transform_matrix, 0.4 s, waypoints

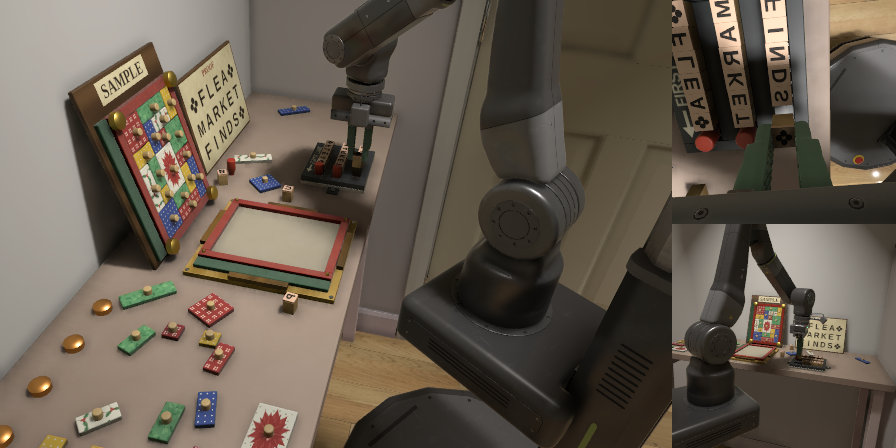R 430 -15 69, 0 0 -100, -80 -59 0, 16. Camera -216 677 575, 57 -58 -58, -67 -74 7
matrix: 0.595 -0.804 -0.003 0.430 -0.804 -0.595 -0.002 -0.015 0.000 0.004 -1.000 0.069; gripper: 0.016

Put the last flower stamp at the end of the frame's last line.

matrix: 0.595 -0.804 -0.003 0.429 -0.804 -0.595 -0.002 -0.016 -0.001 0.004 -1.000 0.051; gripper: 0.000
